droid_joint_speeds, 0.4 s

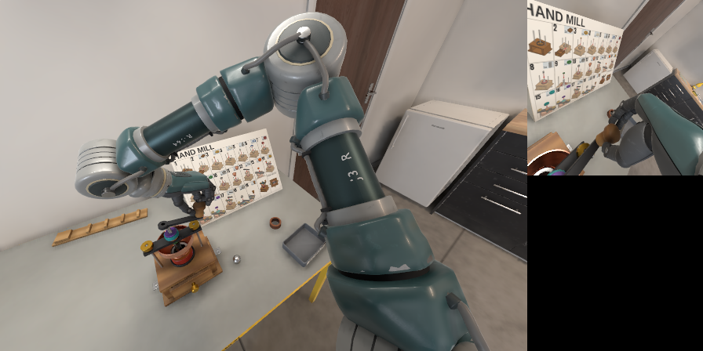R joints 129 17 -122 106 -79 101 -38, 482 -87 242, -4 -10 -99, 35 -93 8, 28, tips 16 24 124, 23 68 124, 6 67 124, -11 43 56, -22 42 51. Torso joints 612. Base. Camera 125 -50 586, 66 -44 -61, -56 -83 0

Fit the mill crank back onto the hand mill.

[0.09, 0.03, 0.07, -0.05, 0.06, 0.10, -0.10, 0.60, -0.003, -0.010, 0.000, 0.000, 0.011, 0.002, 0.000, 0.011, 0.002, 0.000, -0.005, 0.014, -0.001, -0.002, 0.011, 0.000, 0.000, 0.000, 0.000]
